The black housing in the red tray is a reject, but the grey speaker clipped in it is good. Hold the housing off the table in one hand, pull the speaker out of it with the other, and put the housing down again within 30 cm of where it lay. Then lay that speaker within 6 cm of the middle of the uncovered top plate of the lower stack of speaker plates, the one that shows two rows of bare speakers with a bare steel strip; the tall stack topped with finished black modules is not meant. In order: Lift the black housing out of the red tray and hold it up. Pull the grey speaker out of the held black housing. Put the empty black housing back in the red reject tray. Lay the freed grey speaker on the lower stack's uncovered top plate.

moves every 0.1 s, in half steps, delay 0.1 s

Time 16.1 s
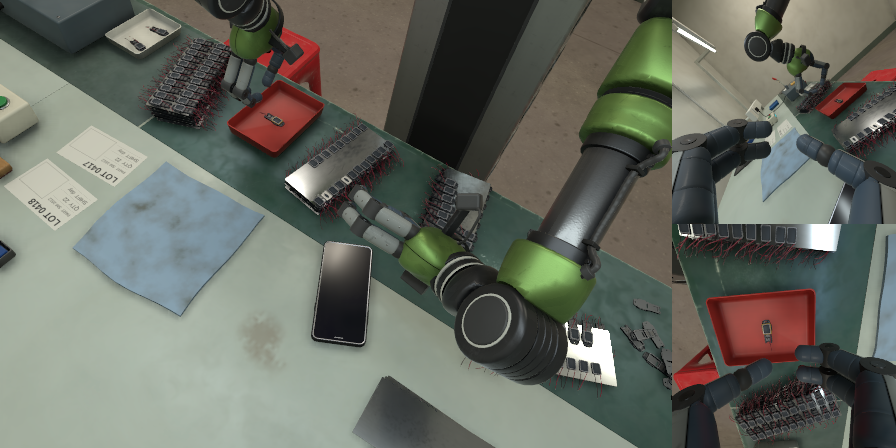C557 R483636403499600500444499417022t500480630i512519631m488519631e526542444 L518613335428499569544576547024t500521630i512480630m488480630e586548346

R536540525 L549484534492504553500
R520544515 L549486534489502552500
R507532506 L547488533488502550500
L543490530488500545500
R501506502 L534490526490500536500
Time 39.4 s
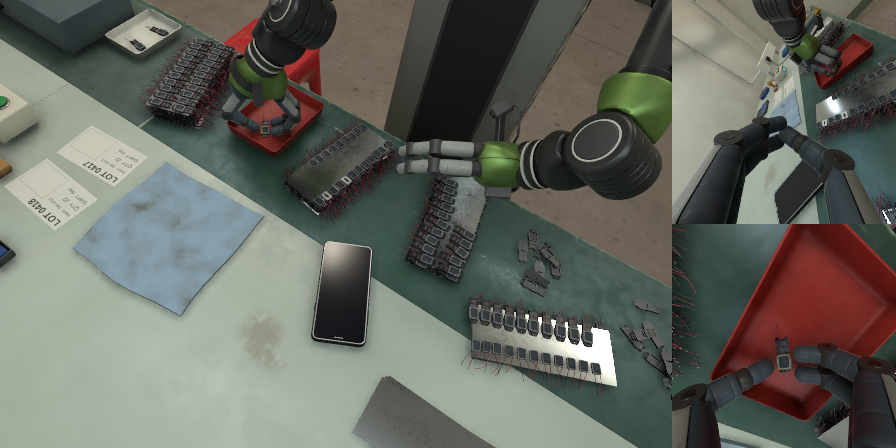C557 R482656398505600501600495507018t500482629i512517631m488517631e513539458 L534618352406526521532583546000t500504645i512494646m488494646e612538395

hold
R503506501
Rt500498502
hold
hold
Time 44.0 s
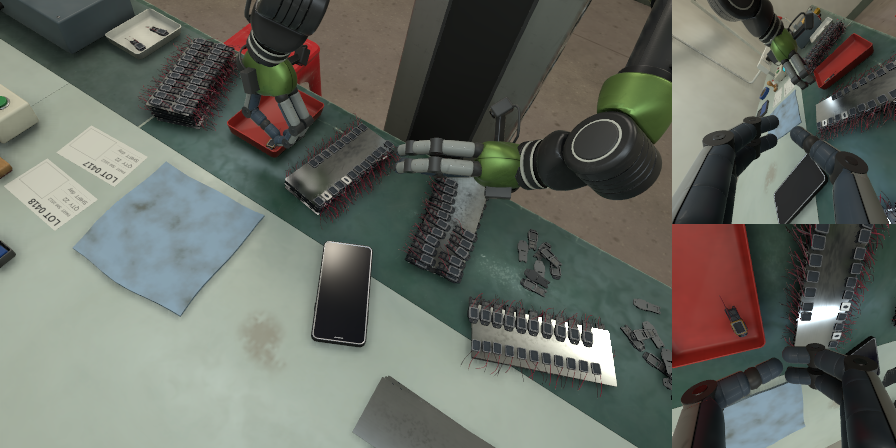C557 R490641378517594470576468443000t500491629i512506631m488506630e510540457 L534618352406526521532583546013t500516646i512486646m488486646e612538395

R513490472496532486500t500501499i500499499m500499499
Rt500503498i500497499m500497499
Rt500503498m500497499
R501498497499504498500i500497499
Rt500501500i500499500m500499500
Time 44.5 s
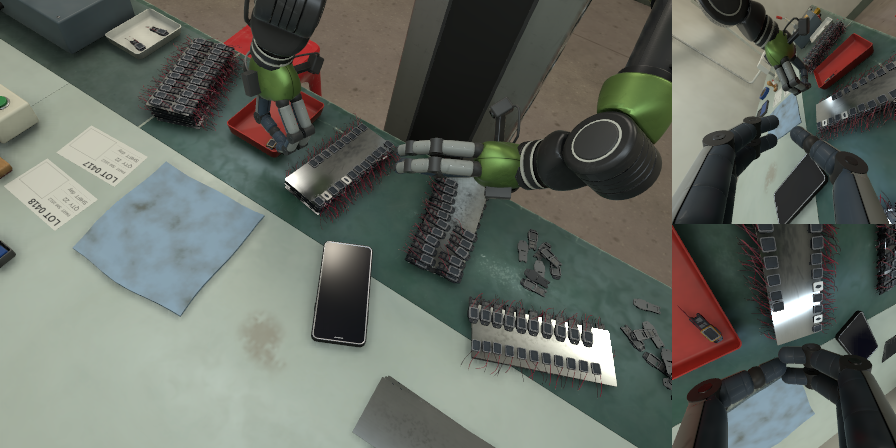C557 R492640374518592465563462433000t500494628i512503630m488503630e510541455 L534618352406526521532583546013t500516646i512486646m488486646e612538395

hold
hold
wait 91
R499498503501496502500
R499498507502490504500
R497496512503480505500
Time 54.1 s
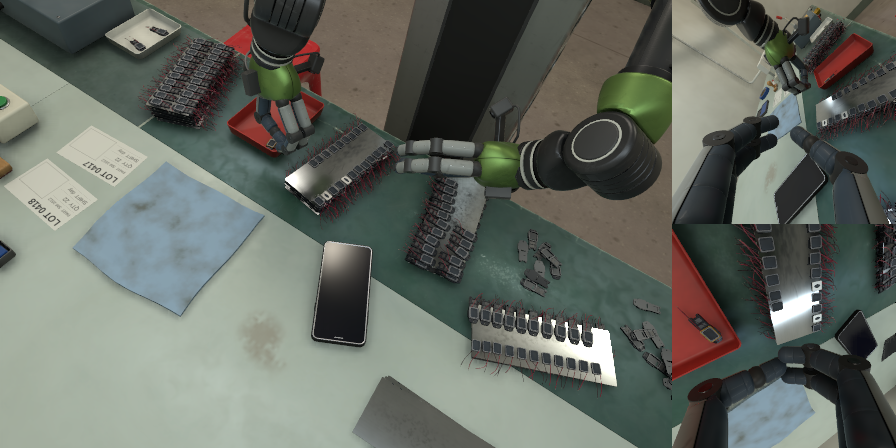C557 R492639374518592465564462433000t500494629i512503631m488503630e510540456 L534618352406526521532583546013t500516646i512486646m488486646e612538395

R497494517503474507500
R495492522504468509500
R496492524502466510500
R495492527502464510500
R494492525502464510500
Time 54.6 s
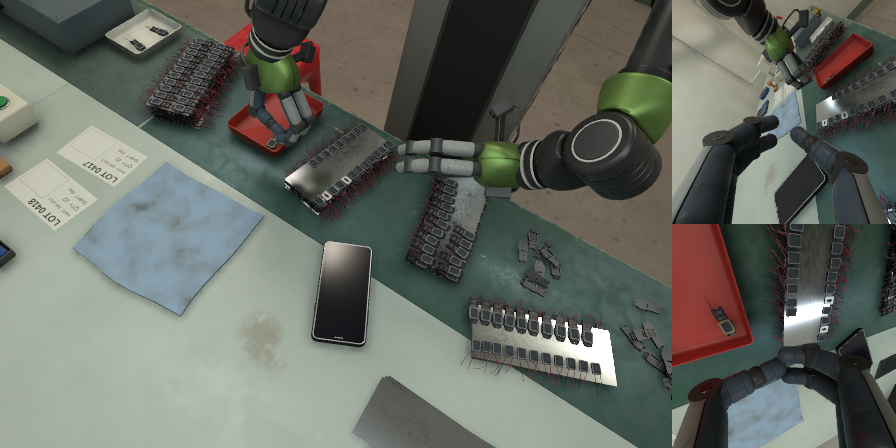C557 R492638379519594471578468447000t500494629i512503631m488503630e510539459 L534618352406526521532583546013t500516646i512486646m488486646e612538395

R494492525505464511500
R496494524505464511500
R496492524505464511500
R496492524503464512500
R496492524503464512500
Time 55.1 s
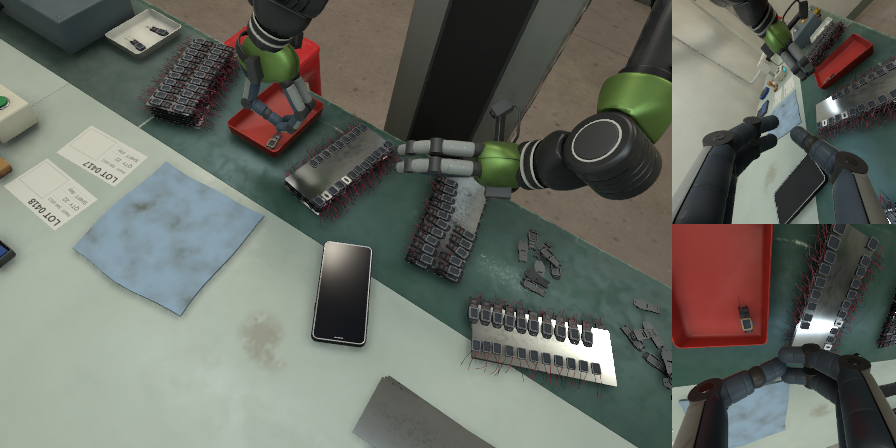C557 R490637384519596479591475467000t500494629i512503631m488503630e510537463 L534618352406526521532583546013t500516646i512486646m488486646e612538395

R496492524503464512500
R495492522502464510500
R496494524504466509500
R496494520503472507500
R496496515503478507500
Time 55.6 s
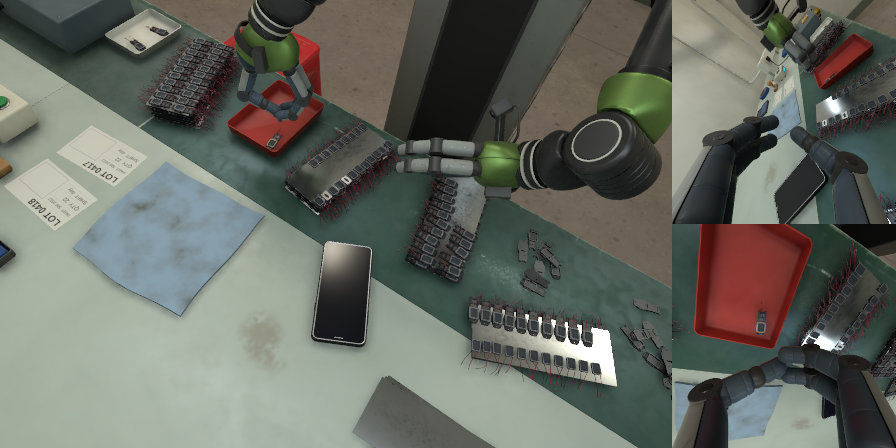C557 R490635388517597485598482489000t500494629i512503631m488503630e510534468 L534618352406526521532583546013t500516646i512486646m488486646e612538395

R498496510
hold
hold
hold
hold
hold
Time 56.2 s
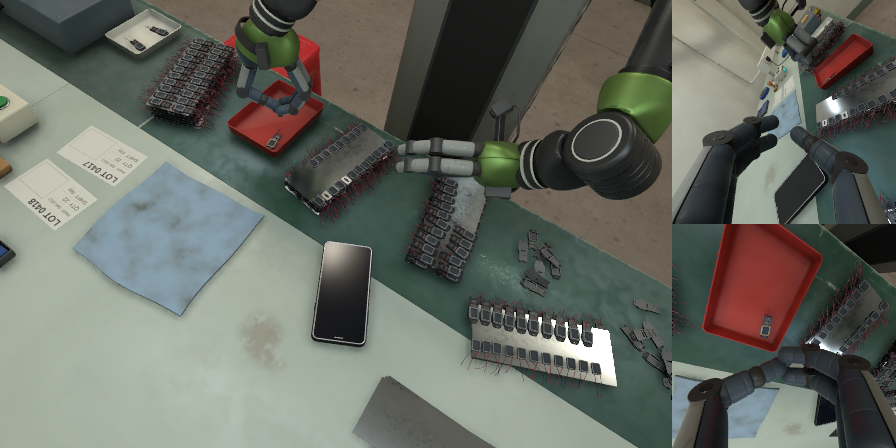C557 R489635390515598487599484495000t500494629i512503631m488503630e510533469 L534618352406526521532583546013t500516646i512486646m488486646e612538395

Rt500496504i500506506m500504504
Rt500474517i500526516m500524517
Rt500451520i500550519m500546519
Rt500444511i500558510m500551513
Rt500456500i500540501m500544501
Ri500521496m500528496
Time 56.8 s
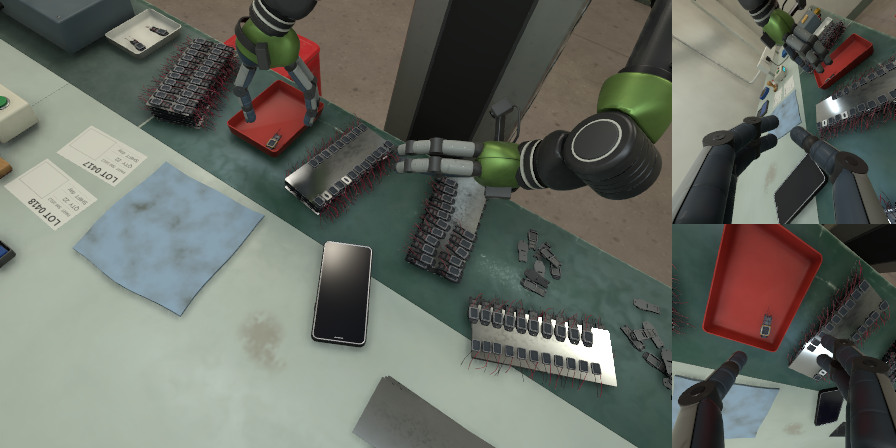C557 R489635390515598487599484495109t500435649i512563650m488558651e510533469 L534618352406526521532583546013t500516646i512486646m488486646e612538395

Rt500490497i500511496m500516496
hold
Rt500502499i500500499m500499499 Lt500503500i500497500m500497500
R501500502500496500500t500512500i500489500m500489500 L496502502504498500500t500506500i500494500m500494500
R500500504501494502500i500488500m500489500 L491502504510498502500
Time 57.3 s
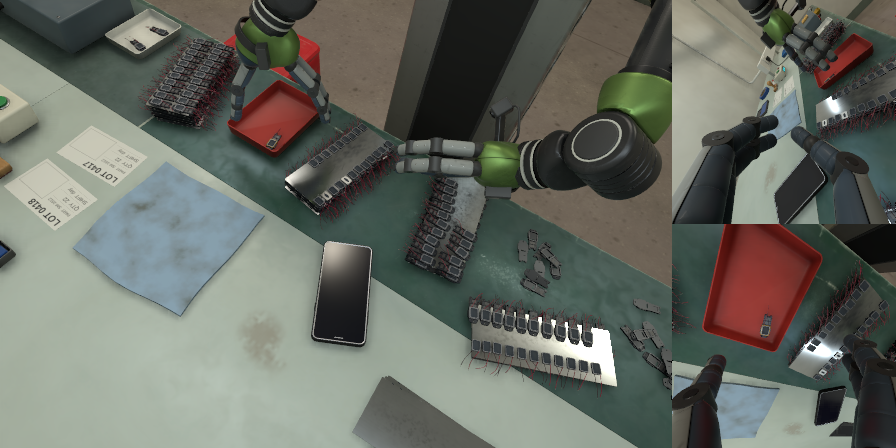C557 R489635390515598487599484495121t500430646i512568647m488568647e510533469 L534618352406526520532583546018t500518646i512483646m488483646e612538395

R499500507501490502500t500511499i500489499m500490499 L484504508515496504500
R499500507502488504500t500510499i500490499m500490499 L480504509520496504500
R499500507502488504500t500511500i500489500m500489500 L478506510522494505500
R499500507502488504500t500512500i500488500m500488500 L478506510524494504500
R499500507502488504500t500512500i500487500m500488500 L478506510524494504500
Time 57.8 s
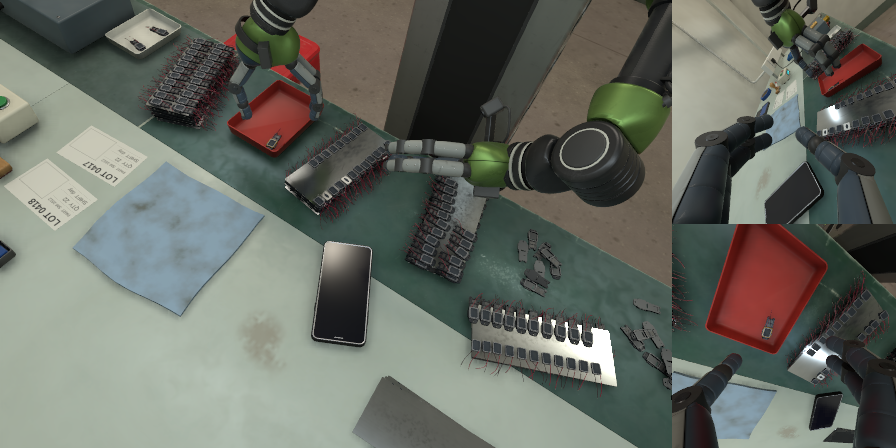C557 R489635391514598489599486502085t500448646i512549647m488550647e509533470 L530619354404521520529577557024t500521646i512480646m488480646e613540390

R499500507502488504500t500512500i500488500m500488500 L478506510526494503500
R499500507502488504500t500512500i500488500m500488500 L479508512525494501500
R497500508502488504500t500512500i500488500m500488500 L479508512525494501500
R497500508499488503500t500512500i500488500m500488500 L479508512525494501500
R499500507499488503500t500512500i500488500m500488500 L481506511525494501500
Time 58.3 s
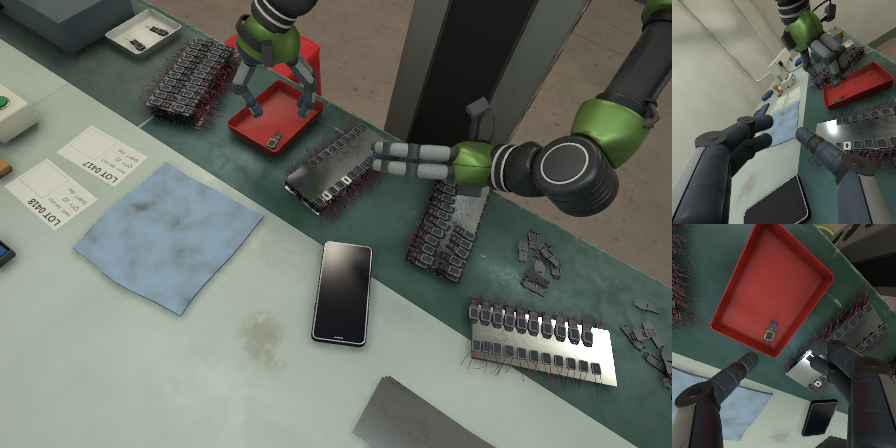C557 R489635393513599491599488510048t500467646i512531647m488532647e509532472 L526620357403516519525567570025t500521646i512480647m488480646e614542384

R499500507502488504500t500512500i500488500m500488500 L480506509524496500500
R499500507502488504500t500512500i500488500m500488500 L483508510526496499500
R500500509502488504500t500503500i500499500m500498500 L483508510525496497500
R498500510502488504500t500507498i500495499m500494499 L483508510525494497500
R500500509502488504500t500505500i500495500m500494500 L484508512525496497500
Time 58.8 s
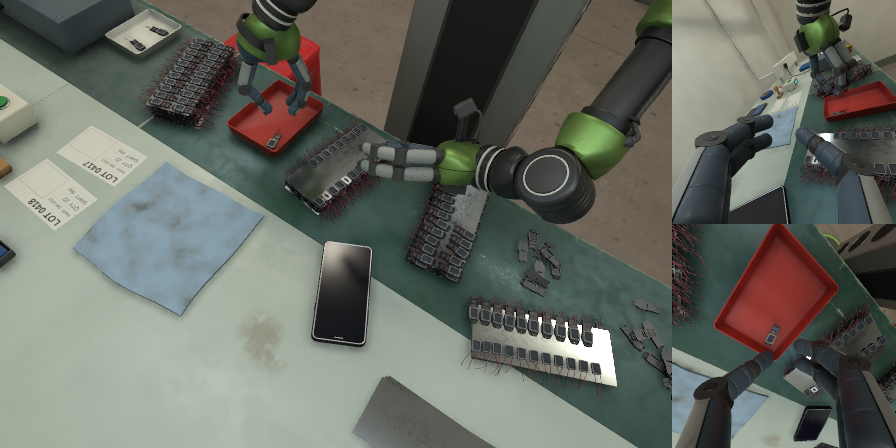C557 R488635394511599493598490518023t500480645i512519647m488520647e509531473 L522622359403513518522553581025t500521646i512480646m488480646e613544379

R499500507502488504500t500506498i500494498m500495498 L483508510525496497500
R499500507502488504500t500500501i500499500m500498500 L485510510525496497500
R499500507502488504500t500503499i500498499m500497499 L485510511524496495500
R499500507500488504500t500509497i500494498m500493498 L485510511524494495500
R499500507500488504500t500501500i500501500m500501500 L485508510524496495500
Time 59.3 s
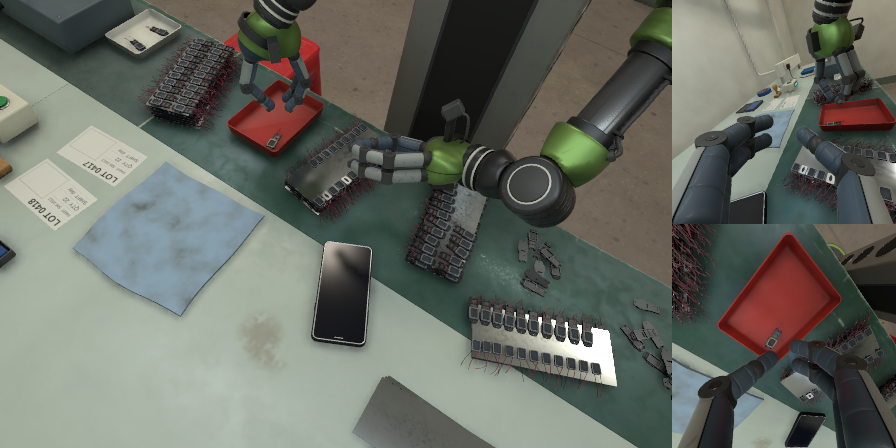C557 R488635396509599495596492526008t500488644i512513645m488513645e509530474 L519623361402512517521538590025t500521646i512480647m488480646e612545374

R500500509501488502500t500504498i500497499m500497499 L487510510524496495500
R498500510501488502500t500495502i500503502m500503502 L487510510524496495500
R498500510502488504500t500496502 L487510510523496493500
R499500507502488504500 L488510512523496493500
R499500507502488504500 L487512510524496491500
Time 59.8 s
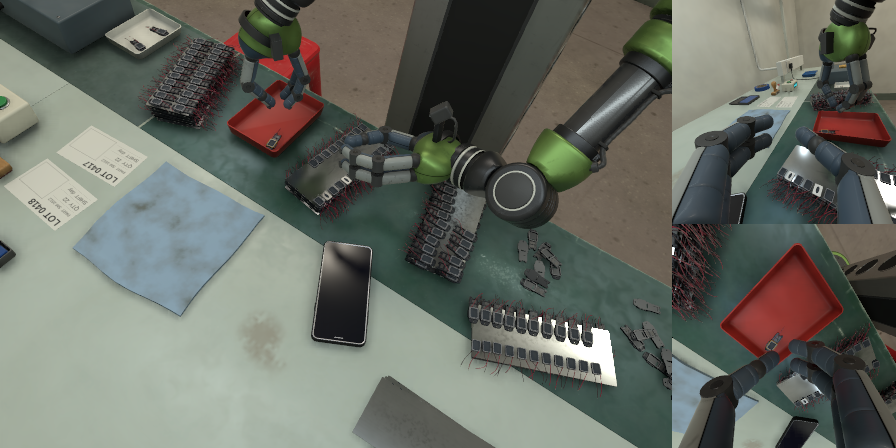C557 R488635398507600496594494534012t500485645i512514646m488514647e509529476 L516625363402513516519522596025t500521646i512480646m488480646e610546369

R499500507502488504500 L485512511524496491500
R500500509502488504500 L487512510524496491500
R499500507502488504500 L488512512523496492500
R499504507501490502500 L490510511521496492500
R498510505501492502500 L492510511517498494500
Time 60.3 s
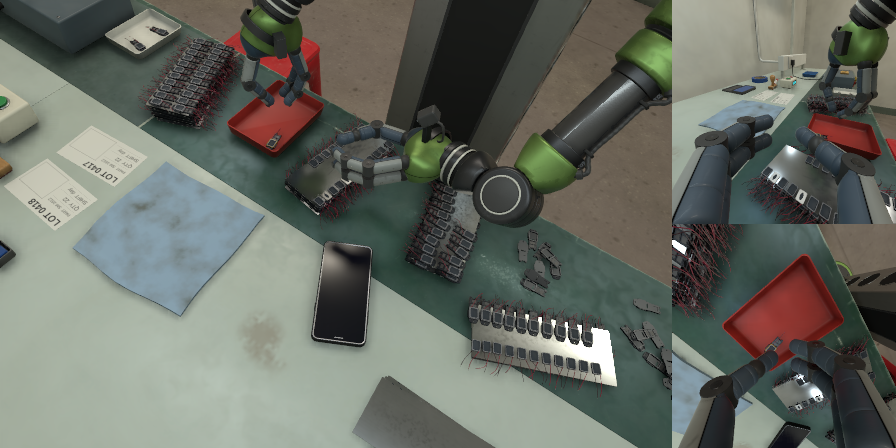C557 R487635399506600498591496541012t500485645i512514647m488514647e510528477 L514628365403516516517506598025t500521646i512480647m488480646e607547365

R500512504499494503500 L496506506514498496500
R501514502
R501514502
R500514500
R500512500
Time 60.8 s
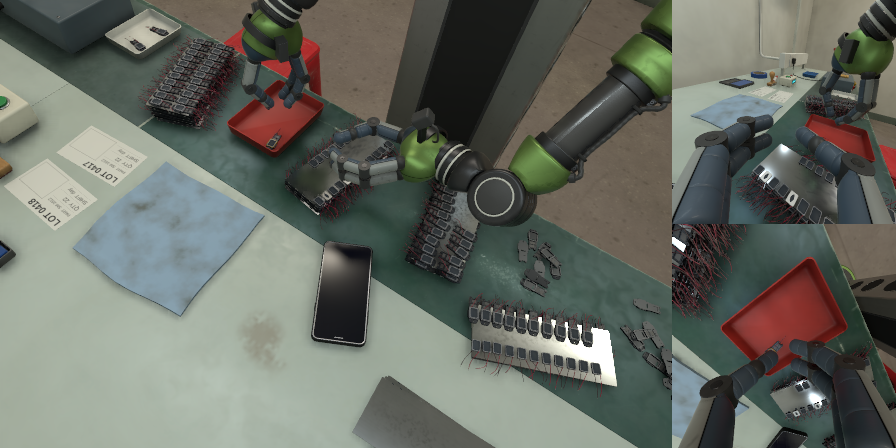C557 R487638400505600497590497544012t500485645i512514647m488514647e509528476 L513629366403517516516500599025t500521646i512480646m488480646e606547364

R502512499
R502510499
R502510499
R500512500
R500512500
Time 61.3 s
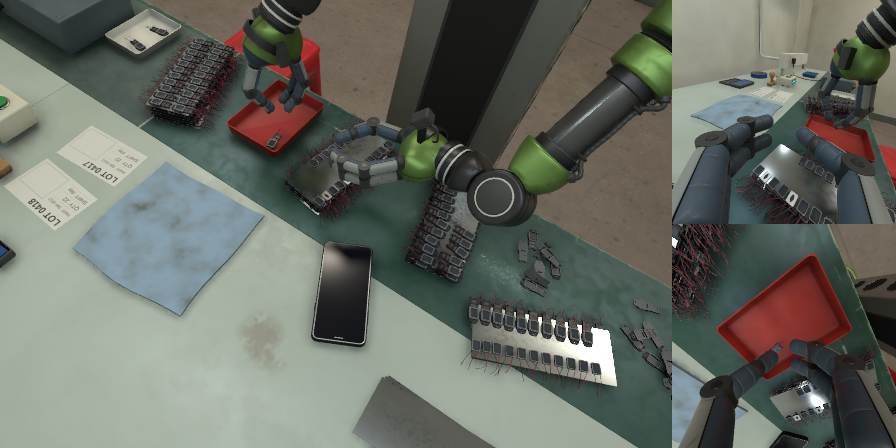C557 R487640400505600497590497544012t500485645i512514647m488514647e508529475 L513629366403517516516500599025t500521646i512480646m488480646e606547364

R500512500
R500512500
R500512500
R500512500
R500512500
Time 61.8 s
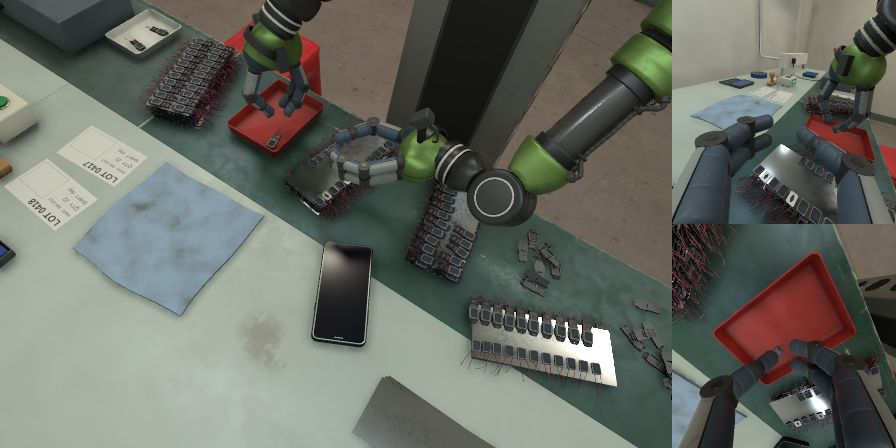C557 R487643400505600497590497544012t500485645i512514647m488514647e509530474 L513629366403517516516500599025t500521646i512480647m488480646e606547364

R502512499
R502510499
hold
hold
hold
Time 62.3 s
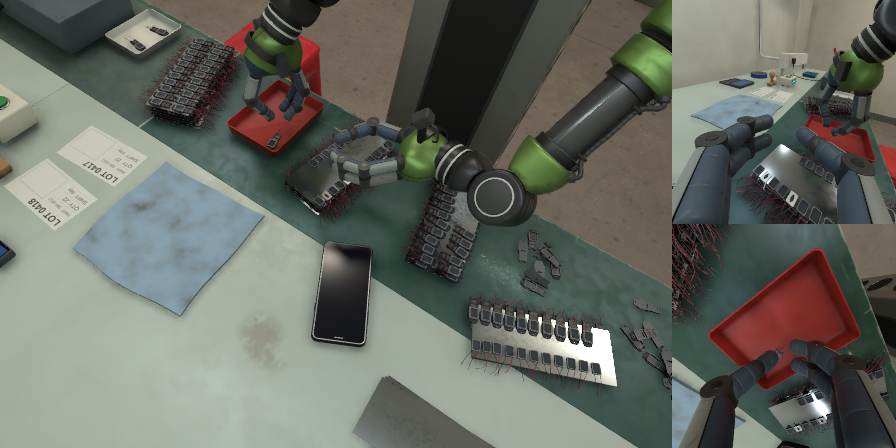C557 R487645400505600497590497544012t500485645i512514647m488514647e508531473 L513629366403517516516500599025t500521646i512480646m488480646e606547364

R500500500
hold
hold
hold
R500504500
R500508500
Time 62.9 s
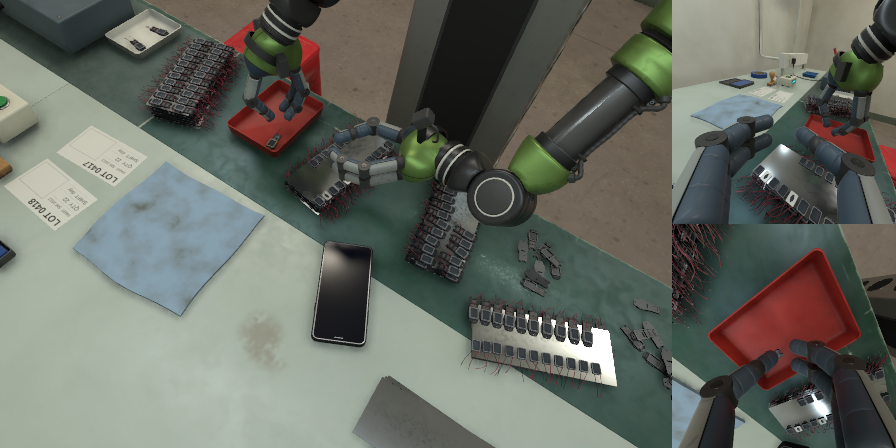C557 R487645400505600497590497544012t500485645i512514647m488514647e508531473 L513629366403517516516500599025t500521646i512480646m488480646e606547364

R500512500
R500514500
hold
hold
hold
